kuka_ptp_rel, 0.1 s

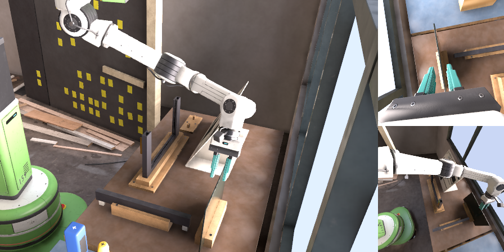R joints 1 65 66 43 -80 -78 -112, 879 -362 236, -13 -40 -91, -97 25 3, 30. Torso joints 538. Base. Camera 821 -1299 970, -4 86 -51, 99 8 6

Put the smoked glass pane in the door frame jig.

PTP_REL {A1 0.44, A2 -0.65, A3 -0.20, A4 -1.18, A5 0.27, A6 0.75, A7 1.00}
